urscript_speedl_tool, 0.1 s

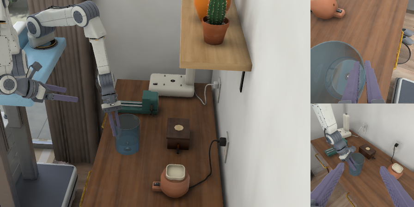R -305 801 1193, 71 49 51, 62 -7 -78, 80. L -151 1098 1335, 20 81 -55, -94 0 -35, 11. Camera 1957, 1 57 82, 100 -2 0

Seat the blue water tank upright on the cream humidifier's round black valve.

speedl(in_tool([0.000, 0.000, 0.000, 0.00, 0.00, 0.00]), a=5) # right
rq_move(0) # right
speedl(in_tool([0.065, 0.002, -0.084, 0.00, 0.00, 0.00]), a=5) # left
rq_move(255) # left
